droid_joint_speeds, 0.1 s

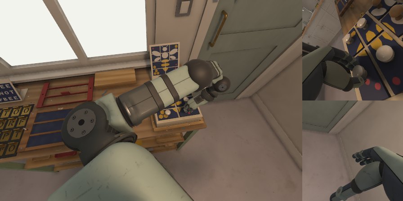R joints 153 -12 -61 123 -57 -9 -17, 430 -358 359, 0 0 -100, 100 0 0, 81, tips 13 -10 103, 18 89 104, 3 90 105, -11 90 102. L joints 99 -15 -20 51 -68 -76 -135, 473 142 103, -1 -2 -100, 93 -38 0, 22, tips 15 -21 104, 20 -55 105, 5 -56 105, -9 -36 47. Torso joints 794. Base. Head 47 58. Camera 102 49 713, 36 38 -85, 73 -69 0

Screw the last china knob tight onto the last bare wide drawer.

[0.00, 0.00, 0.00, -0.01, 0.00, 0.00, 0.00, 0.00, 0.000, 0.000, 0.000, 0.000, 0.000, 0.000, 0.000, 0.000, 0.000, 0.000, 0.000, 0.000, 0.00, 0.01, 0.01, -0.01, 0.00, -0.01, 0.00, 0.72, 0.011, 0.012, 0.001, 0.002, -0.021, 0.000, 0.000, -0.021, 0.000, 0.000, 0.000, 0.000, 0.000, 0.000, 0.000, 0.00, 0.00, 0.00]
